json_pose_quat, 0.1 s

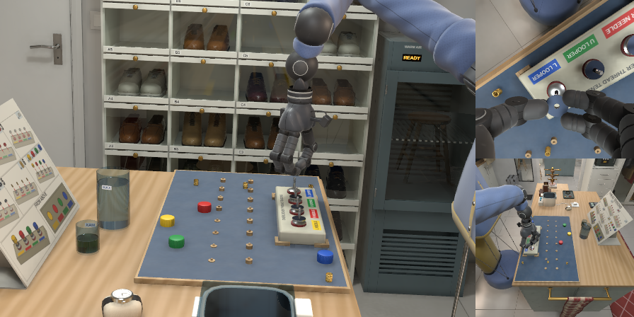R 529 -256 96, 0 -1 -100, 54 84 -1, 15, tips 0 -19 158, 15 18 160, -15 18 160. Camera 563 1376 610, 6 -96 -29, -100 -8 4
{"arm": {"position": [0.529, -0.256, 0.096], "rotation": [0.001, -0.284, -0.959, 0.004], "gripper": 0.015, "thumb": [0.000, -0.019, 0.158], "index": [0.015, 0.018, 0.160], "middle": [-0.015, 0.018, 0.160]}}

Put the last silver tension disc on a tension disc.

{"arm": {"position": [0.528, -0.255, 0.089], "rotation": [0.001, -0.284, -0.959, 0.003], "gripper": 0.000, "thumb": [0.000, -0.016, 0.157], "index": [0.015, 0.016, 0.159], "middle": [-0.015, 0.016, 0.158]}}
